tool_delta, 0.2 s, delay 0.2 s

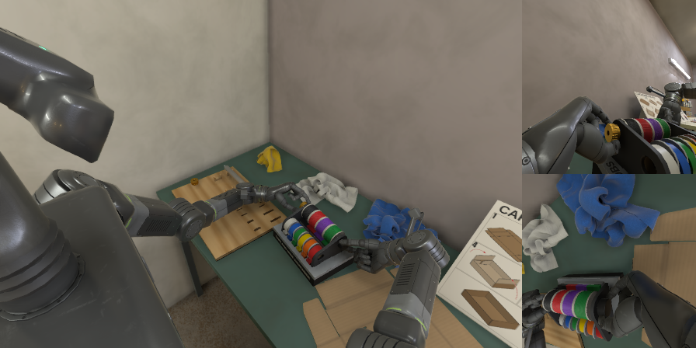R 230 645 505, -86 24 46, 37 91 20, 16, tips 14 24 125, 15 66 125, 6 45 63, -10 42 56, -22 41 51. L 127 643 674, 74 35 -58, -61 71 -35, 16, tips 15 -25 124, 15 -67 126, 7 -45 62, -10 -43 56, -22 -42 51. Base. Camera 741, -2 60 80, 100 3 0

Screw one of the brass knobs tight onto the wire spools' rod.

R500500499480500472502t500499500i500502500m500500500r500500500l500500500 L500500500485500475502t500502500i500499500m500500500r500501500l501501501 B500500500
